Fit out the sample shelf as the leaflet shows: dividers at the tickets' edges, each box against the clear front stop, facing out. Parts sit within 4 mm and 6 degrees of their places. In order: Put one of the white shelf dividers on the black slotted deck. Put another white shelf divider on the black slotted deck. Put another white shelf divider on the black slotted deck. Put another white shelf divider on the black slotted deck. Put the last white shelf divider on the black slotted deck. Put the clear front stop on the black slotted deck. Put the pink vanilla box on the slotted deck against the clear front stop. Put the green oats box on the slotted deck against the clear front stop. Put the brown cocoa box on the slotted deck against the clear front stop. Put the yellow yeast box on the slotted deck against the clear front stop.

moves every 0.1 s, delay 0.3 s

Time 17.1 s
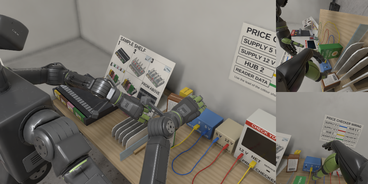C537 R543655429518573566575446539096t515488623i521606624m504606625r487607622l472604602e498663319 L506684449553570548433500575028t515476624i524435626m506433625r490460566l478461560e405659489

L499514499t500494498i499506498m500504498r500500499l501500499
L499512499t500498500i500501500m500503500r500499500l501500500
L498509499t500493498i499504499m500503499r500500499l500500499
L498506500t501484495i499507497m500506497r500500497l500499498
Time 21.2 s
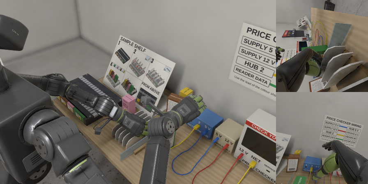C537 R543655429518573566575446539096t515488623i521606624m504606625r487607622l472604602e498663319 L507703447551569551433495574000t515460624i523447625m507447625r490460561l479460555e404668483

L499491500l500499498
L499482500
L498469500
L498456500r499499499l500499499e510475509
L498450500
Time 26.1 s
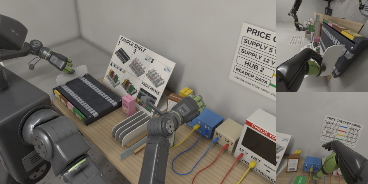C537 R543655429518573566575446539096t515488623i521606624m504606625r487607622l472604602e498663319 L407692551557570543437504578000t515460624i524447625m507447625r490457556l478458551e316643497

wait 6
L499499499
L498501498499500500500
L498503498
L498504498
L499505498
L499506499
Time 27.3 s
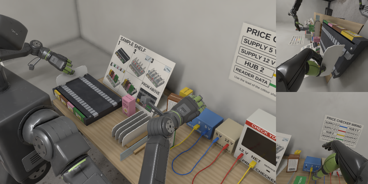C537 R543655429518573566575446539096t515488623i521606624m504606625r487607622l472604602e498663319 L406693551557570542437505577000t515460624i524447625m507447625r490457556l478458551e316643497

L500506499
L500506499
L500505499
L499502499
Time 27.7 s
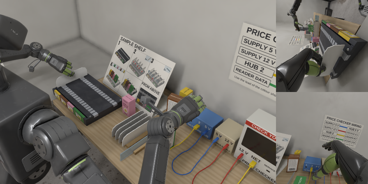C537 R543655429518573566575446539096t515488623i521606624m504606625r487607622l472604602e498663319 L406696551558570542437505577000t515460624i524447625m507447625r490457556l478458551e317645497

hold
hold
Lt501490496i499504498m499505497
Lt500497499i500501499m500502499
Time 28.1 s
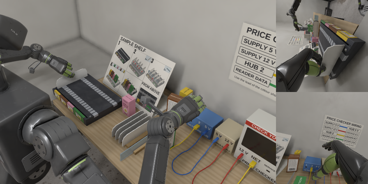C537 R543655429518573566575446539096t515488623i521606624m504606625r487607622l472604602e498663319 L406697551558570542437505577000t515460624i524447625m507447625r490457556l478458551e317645497

Lt500501500i500499500m500499500
L500499499t500503500i500497500m500497500
Lt500505500i500495500m500495500
Lt500506500i500493500m500493500r500501502l501502502
Lt500504500i500495500r500502506l500501503
Lm500497500r500501504l501502505
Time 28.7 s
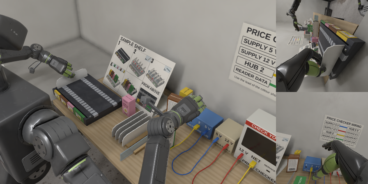C537 R543655429518573566575446539096t515488623i521606624m504606625r487607622l472604602e498663319 L406697551557570542437505577004t515463624i524444625m507444625r490457556l478458551e317645497

Lr500501503l500501503
Li500500501r500500502
L499497499l500500502
L499493499r500500502
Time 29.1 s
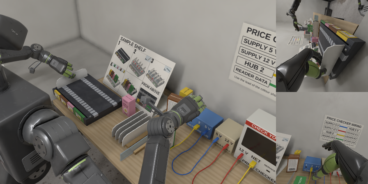C537 R543655429518573566575446539096t515488623i521606624m504606625r487607622l472604602e498663319 L406697551557570542437505577013t515467624i524439625m507439625r490459561l479460556e317645497

L500488499r500500502
L502483497r500500502l500500502
L506481493i500501499r500501503l501501502
L514485484t501495499i500503499m499502500r500501501
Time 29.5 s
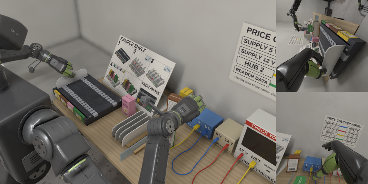C537 R543655429518573566575446539096t515488623i521606624m504606625r487607622l472604602e498663319 L406695551557570542437505577013t515467624i524439626m507439625r490459563l478460557e316644497

L523491475t500498500i500502500r500501501e499494501
L530496468t501495499i500502500
L535498464501499500500t501492498i499504499m500504499r500499498l500500498
L536499461t500501500i500499500m501500500r500500501l500499500
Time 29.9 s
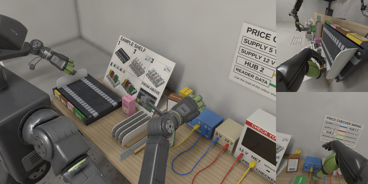C537 R543655429519573566575446539096t515488623i521606624m504606625r487607622l472604602e498663319 L412689544557570542437505577009t515465624i524441625m506440625r490460565l479461559e315642497

L536498461r500500501
L535499461l500500501
L535499462500500500500e520500511
L535499462501499500500
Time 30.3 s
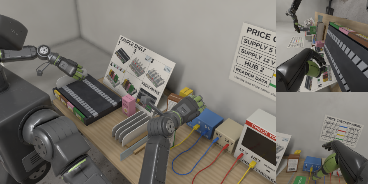C537 R543655429518573566575446539096t515488623i521606624m504606625r487607622l472604602e498663319 L428689528557570544436504577006t515463623i523442625m507442625r490460566l479461559e319643499

L535499462
L535499461
L535498462
L535499463500499500500
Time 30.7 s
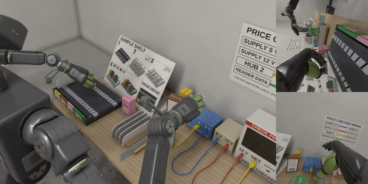C537 R543655429519573566575446539096t515488623i521606624m504606625r487607622l472604602e498663319 L444689512556570545435503576009t515465624i524441625m507441625r490460566l479461559e329644504

L535499463501499500500
L535499462
L535499462501499500500
L534499463
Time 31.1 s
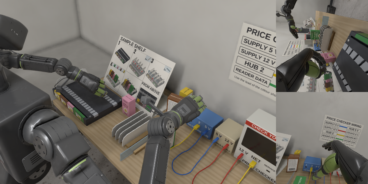C537 R543655429518573566575446539096t515488623i521606624m504606625r487607622l472604602e498663319 L460689495556570546435502576009t515465624i524441625m507441625r490460566l479461559e345651507

L535498463
L534499463
L534499462501499500500
L534499462
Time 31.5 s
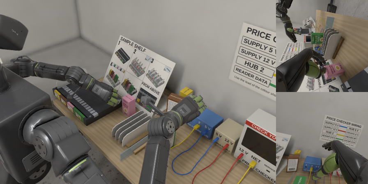C537 R543655429518573566575446539096t515488623i521606624m504606625r487607622l472604602e498663319 L477689478555569547434501575009t515465624i524441625m507441625r490460566l479461559e366660504

L534499463
L531501466501500500500
L527505470
L518510480
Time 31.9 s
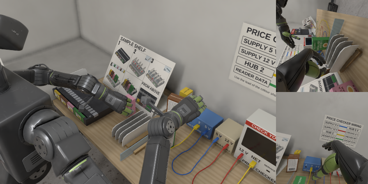C537 R543656429518573566575446539096t515488623i521606624m504606625r487607622l472604602e498663319 L493689462554569548433500575009t515465624i524441625m507441625r490460566l479461559e387666496

L508514489
L502511495
L499507499
L498503500
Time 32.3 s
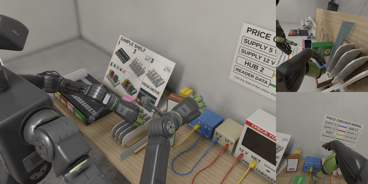C537 R543656429518573566575446539096t515488623i521606624m504606625r487607622l472604602e498663319 L502693452554569548433500575009t515465624i524441625m507441625r490460566l479461559e397669488

hold
L499499500
hold
hold
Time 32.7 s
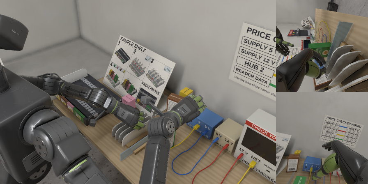C537 R543655429518573566575446539096t515488623i521606624m504606625r487607622l472604602e498663319 L502696452554569548433500575009t515465624i524441625m507441625r490460566l479461559e397670487

hold
L498498501
hold
hold
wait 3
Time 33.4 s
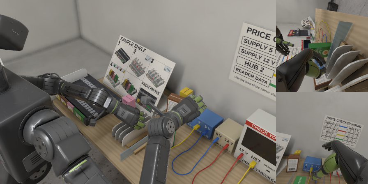C537 R543655429518573566575446539096t515488623i521606624m504606625r487607622l472604602e498663319 L502695452554569548433500575009t515465624i524441625m507441625r490460566l479461559e397670487

hold
L498502500501499501500
L498505500
L498509499502500502500
L499511499502500503500
L500511499502500502500
L500509498
L500506498
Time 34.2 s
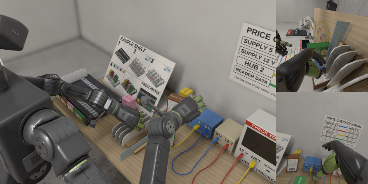C537 R543655429518573566575446539096t515488623i521606624m504606625r487607622l472604602e498663319 L501699452552569550433496574009t515465624i524441625m507441625r490460566l479461559e397671486

L499504498
L499501499
hold
hold
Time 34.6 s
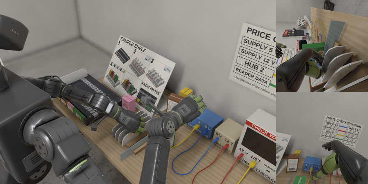C537 R543655429518573566575446539096t515488623i521606624m504606625r487607622l472604602e498663319 L502703452551569551433494574009t515465624i524441625m507441625r490460566l479461559e398672485

Lt500496500i500505500m499504500
hold
Li500505500m500505500
Lt500497500i500505500m500504500
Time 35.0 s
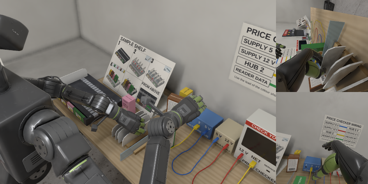C537 R543655429518573566575446539096t515488623i521606624m504606625r487607622l472604602e498663319 L502703452551569551433495574008t515465624i524441625m507441625r490460566l479461559e398672484

Lt500500501i500504500m500504500
Lt500498499i500501499m500501499
Lt501492497i499502498m500502498r500500498l500500499
Lt501486494i498504497m500504497r500500497l501500497
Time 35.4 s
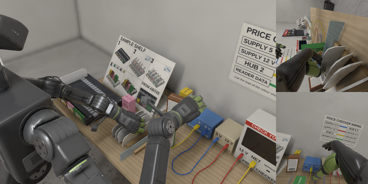C537 R543655429518573566575446539096t515488623i521606624m504606625r487607622l472604602e498663319 L502703452551569551433495574001t515463625i524447626m506446626r490460566l479461559e398672485

Lt501486495i498506498
Lt501488496m499506497r500500497
Lr500500497l501500497
hold
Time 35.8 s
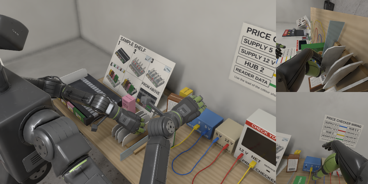C537 R543655429518573566575446539096t515488623i521606624m504606625r487607622l472604602e498663319 L502703452551569551433495574000t515460623i523447625m507446625r490460563l479461557e398672485

Lr500500497
L499498500r500500497l500500498
L499491500
L499482500
L498468499r499499498l500499499
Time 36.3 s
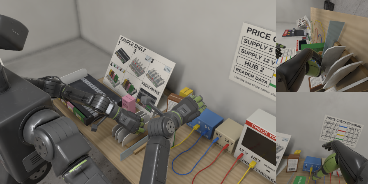C537 R543655429518573566575446539096t515488623i521606624m504606625r487607622l472604602e498663319 L502703452551569551433495574000t515460624i523447625m506446625r491460560l479461554e398672485

L498455500
L498448500
L497449502r500499499l500499499
L490459508
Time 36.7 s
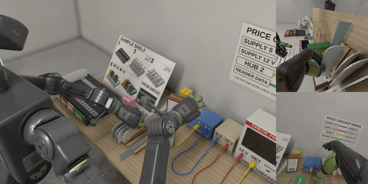C537 R543655429518573566575446539096t515488623i521606624m504606625r487607622l472604602e498663319 L502690452551569551433495574000t515460624i523447625m506446624r490460557l479460552e400667487

L482472517499500500500e489483517
L472487527m500505498r500498499l500499499
L465498534499500499500
L461504538
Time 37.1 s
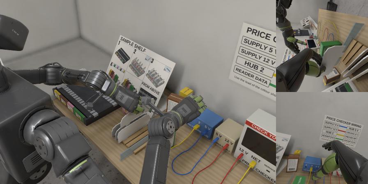C537 R544656429518573566575446539096t515488623i521606624m504606625r487607622l472604602e498663319 L498673455551569551433495574000t515460624i523447625m506446624r490459557l478459551e400657493

L461504537499501499500
L461505538
L462505537499500499500
L462505537499500499500
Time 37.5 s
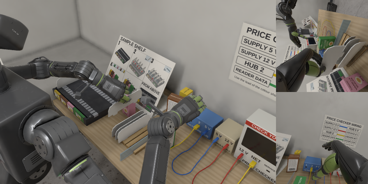C537 R543655429518573566575446539096t515488623i521606624m504606625r487607622l472604602e498663319 L482673472553569549434497575000t515460624i523447625m506446625r490457556l478458551e379657503

L461505538
L462504537499501500500
L462504538499501499500
L461505538
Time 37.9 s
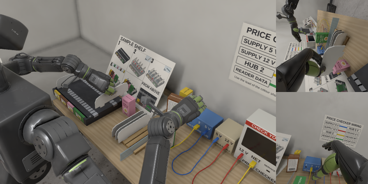C537 R543655429518573566575446539096t515488623i521606624m504606625r487607622l472604602e498663319 L466676488554569548434499575000t515460624i523447625m506446625r490457556l478458551e355655507

L461505538499500499500
L462504538
L462504538499501500500
L462505537499501500500
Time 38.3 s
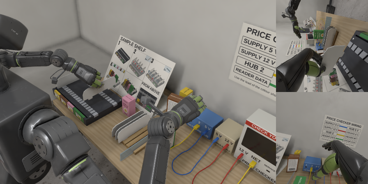C537 R543655429518573566575446539096t515488623i521606624m504606625r487607622l472604602e498663319 L449678505555569547435501576000t515460624i523447625m506446625r490457556l478458551e333648505

L462505538500501499500
L462505537500501499500
L463505536499501499500
L466509533
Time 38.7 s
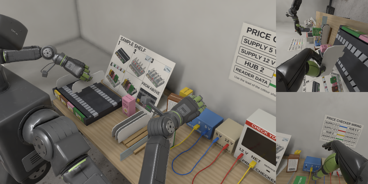C537 R543655429518573566575446539096t515488623i521606624m504606625r487607622l472604602e498663319 L432681522556569545436502576000t515460624i523447625m506446625r490457556l478458551e320644499

L471513528
L481517518500500500500e497500498
L491519508
L497515502
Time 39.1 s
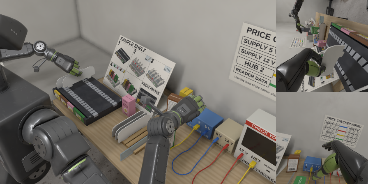C537 R543655429518573566575446539096t515488623i521606624m504606625r487607622l472604602e498663319 L418685537558569544436504577000t515460624i523447625m506446625r490457556l478458551e314643496

L499509499
hold
hold
L500499499
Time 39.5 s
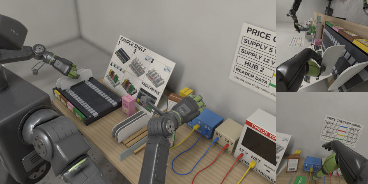C537 R543655429519573566575446539096t515488623i521606624m504606625r487607622l472604602e498663319 L415692539558569544436504577000t515460624i523447625m506446625r490457556l478458551e315645496

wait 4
L500499498
hold
hold
hold
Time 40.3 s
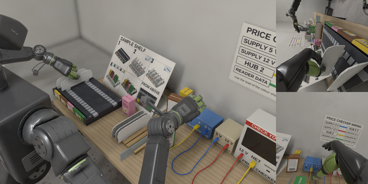C537 R543655429518573566575446539096t515488623i521606624m504606625r487607622l472604602e498663319 L416692539557569544436504577000t515460624i523447625m506446625r490457556l478458551e315645496

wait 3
L499499500499500499500
L499500501498500499500
L500502501497500499500
L500503501497500499500
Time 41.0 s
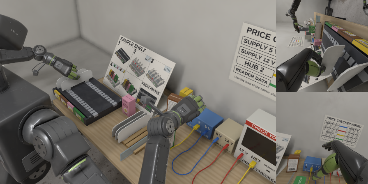C537 R543655429518573566575446539096t515488623i521606624m504606625r487607622l472604602e498663319 L416692539558569543436505577000t515460624i523447625m506446625r490457556l478458551e315645496

L499504500
L499505499
L500506499
L500506499
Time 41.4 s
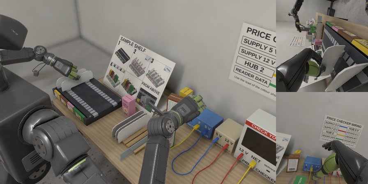C537 R543655429518573566575446539096t515488623i521606624m504606625r487607622l472604602e498663319 L416694540559570541437508577000t515460624i523447625m506446625r490457556l478458551e316647496

L499504499
L499503500
hold
hold
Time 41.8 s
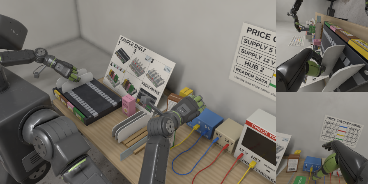C537 R543655429518573566575446539096t515488623i521606624m504606625r487607622l472604602e498663319 L416697540559570541437508577000t515460624i523447625m506446625r490457556l478458551e316648496

hold
Lt500494498i500503499m500503499
L500500499t501500500i500501500m500501500
L499499499t500502500i500498500m500498500
Lt500504500i500496500m500496500
Lt500504500i500495500m500495500
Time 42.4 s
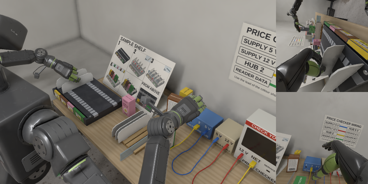C537 R543655429518573566575446539096t515488623i521606624m504606625r487607622l472604602e498663319 L416697540559570541437508577000t515461624i524447626m506446625r490457556l478458551e316648496

Lm500496500
L500499499i500496500m500497500r500500503l500502504
Lt500501500r500501504l500501503
Lt500501500r500502507l501502506
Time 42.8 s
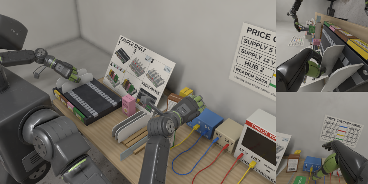C537 R543655429518573566575446539096t515488623i521606624m504606625r487607622l472604602e498663319 L416697540559570541437508577008t515465624i524442626m506441625r490457556l478458551e316648496

L499498499m500499500r500501504
L499495499r500500504l500500503
L499490499t500501500r500500502l500500502
L500484499r500500502l500500502
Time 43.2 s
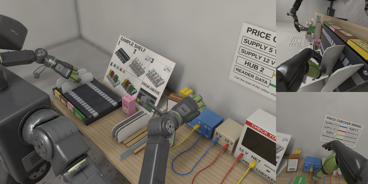C537 R543655429518573566575446539096t515488623i521606624m504606625r487607622l472604602e498663319 L416697540559570541437508577012t515466624i524440625m506440625r490459562l479461556e316648496

L500478499r500500502
L504476495r500500502
L510478489r500501501l501500501
L519485480t500499500i500501500m500501500
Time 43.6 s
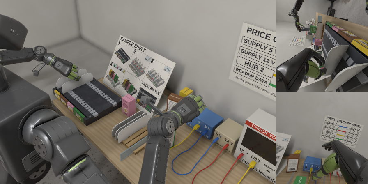C537 R543655429518573566575446539096t515488623i521606624m504606625r487607622l472604602e498663319 L416691540559570541437508577013t515467624i524440625m506439625r490459565l478461559e315646496

L527494471501500500500t501494499i500504499m500503499r500500499l500500499
L533500465501499500500t500499500i500501500m500501500r499500500l500501500e510502506
L536502462501499500500t501494499i499503499m500503499r500500499l500500499e514503508
L535503463t500501500i500501500m499500500r500500501l500500501e518505509
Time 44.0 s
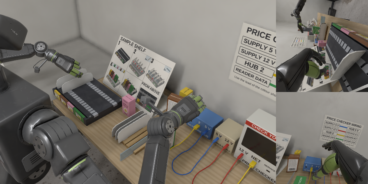C537 R543655429518573566575446539096t515488623i521606624m504606625r487607622l472604602e498663319 L424685532558570541436508577010t515466624i524441625m506440625r490460566l479461559e317645497

L535503462501500500500t500495498i500503499m500503499r500500499l500500499
L535503462t500501500i500499500m500500501r500500501l500500501
L535503463501499500500t500496499i500501499m500502499r500500499l500500499
L535503463501499501500t501492498i499503499m500503499r500500497l501500497
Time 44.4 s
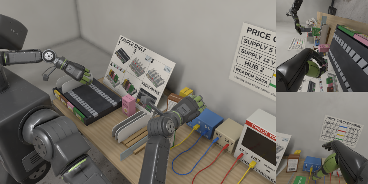C537 R543655429519573566575446539096t515488623i521606624m504606625r487607622l472604602e498663319 L440687515557570543436506576005t516463623i523443625m506442624r490460565l479461559e325647501

L535503463r500500497l501499497
L534503463501500500500r500500497
L534503463501499500500t499509503i501496502m500496502r500500502l500500502
L534503464501499500500r500500502l500501503
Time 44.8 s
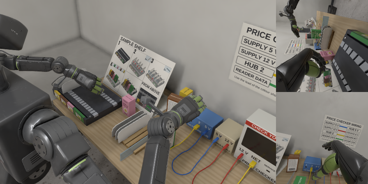C537 R543655429518573566575446539096t515488623i521606624m504606625r487607622l472604602e498663319 L456689499556570544435504576000t516456621i523445624m506445623r490460563l479461557e340654505

L535503464502499500500
L535504463r500500502
L535503462501500501500l500500501
L534503464501500501500
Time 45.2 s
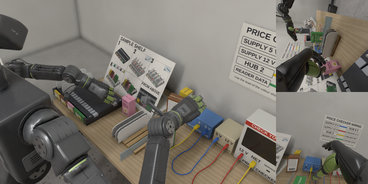C537 R543655429518573566575446539096t515488623i521606624m504606625r487607622l472604602e498663319 L472691483555569546434503575007t515464624i524442626m506442625r490460564l479461559e359664502

L534503464
L531504466501499500500
L526505470
L518505479
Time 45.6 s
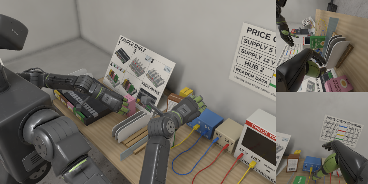C537 R543656429518573566575446539096t515488623i521606624m504606625r487607622l472604602e498663319 L488693467554569547434501575009t515465624i524441626m506441625r490460566l479461560e380671495

L509504489
L503503496
hold
hold
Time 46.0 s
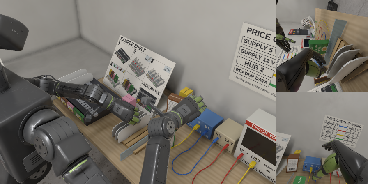C537 R543656429518573566575446539096t515488623i521606624m504606625r487607622l472604602e498663319 L497695457554569549433500574009t515465624i524441626m506441625r490460566l479461560e391674487

L498499500501500500500
hold
hold
hold
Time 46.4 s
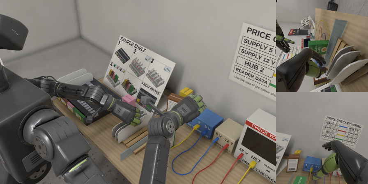C537 R543655429518573566575446539096t515488623i521606624m504606625r487607622l472604602e498663319 L498696457554569549433500574009t515465624i524441626m506441625r490460566l479461560e391674487

hold
L498498500
hold
L498499501
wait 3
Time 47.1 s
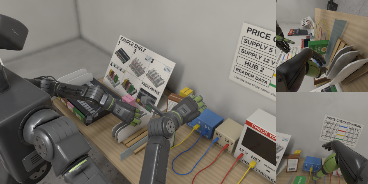C537 R543655429518573566575446539096t515488623i521606624m504606625r487607622l472604602e498663319 L497696457554569549433499574009t515465624i524441626m506441625r490460566l479461560e391674487

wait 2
L497499502
L494499504501500501500
L492500507501500502500
L491500509501501502500
L492501508501501502500
